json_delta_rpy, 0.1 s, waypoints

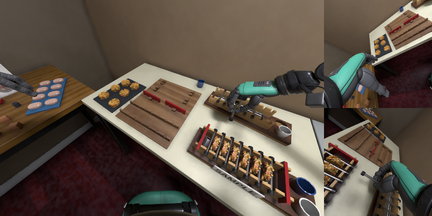R 411 -294 114, 3 3 -100, 63 78 4, 4, tips 15 37 124, 24 56 126, 7 56 125, -10 41 59, -22 41 53. L 346 394 220, 0 -1 -100, -90 43 0, 96, tips 15 12 123, 21 -106 124, 4 -106 125, -13 -107 122, -28 -104 102. Base. Camera 143 -3 424, 67 -2 -74, -3 -100 0

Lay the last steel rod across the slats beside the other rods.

{"right": {"position": {"x": 11.7, "y": -83.0, "z": -4.3}, "rotation": {"roll": 0.4, "pitch": -0.5, "yaw": -1.5}, "grip": 0.00, "thumb": {"thumb_x": 0.7, "thumb_y": 5.6, "thumb_z": -1.8}, "index": {"index_x": -1.3, "index_y": -3.2, "index_z": -1.7}, "middle": {"middle_x": -0.6, "middle_y": -3.5, "middle_z": -1.7}, "ring": {"ring_x": -0.2, "ring_y": 0.2, "ring_z": -0.1}, "little": {"little_x": 0.4, "little_y": -0.1, "little_z": -0.2}}, "left": {"position": {"x": -0.1, "y": -0.5, "z": 0.2}, "rotation": {"roll": 0.2, "pitch": -0.1, "yaw": 0.5}}, "base": {"forward": -0.2, "left": -0.3, "turn_left": 0.0}}
